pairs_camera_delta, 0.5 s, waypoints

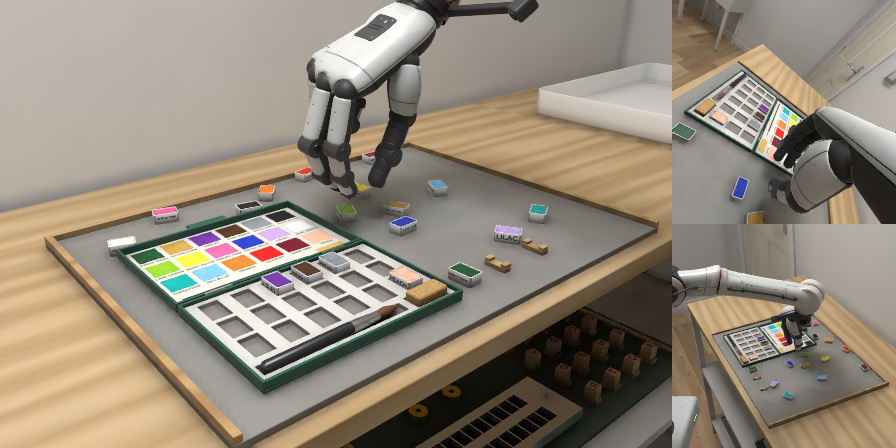R 29 -57 773, -7 89 44, -84 19 -52, 27, tips 21 42 176, 34 91 178, 9 90 178, -14 57 94, -30 56 85. Base. Camera 339, -1 -91 -41

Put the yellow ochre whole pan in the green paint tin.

position x=+34 y=-4 z=+58 rotation rx=-3.1 ry=-4.4 rz=-6.1 grip=-1 thumb thumb_x=+0 thumb_y=+0 thumb_z=+0 index index_x=+0 index_y=+0 index_z=+0 middle middle_x=+0 middle_y=+0 middle_z=+0 ring ring_x=+0 ring_y=+0 ring_z=+0 little little_x=+0 little_y=+0 little_z=+0 | base forward=+0 left=+0 turn_left=+0.0
